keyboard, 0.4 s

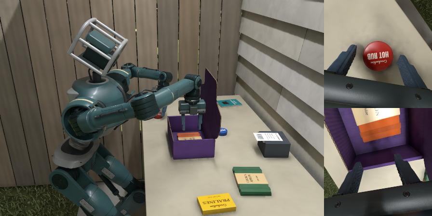R 122 604 1213, 1 100 0, 100 -1 8, 60. L -33 715 1633, -23 95 -19, -65 0 76, 78. Base. Camera 1547, -1 39 92, 100 1 0

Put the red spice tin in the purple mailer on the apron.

L> f15
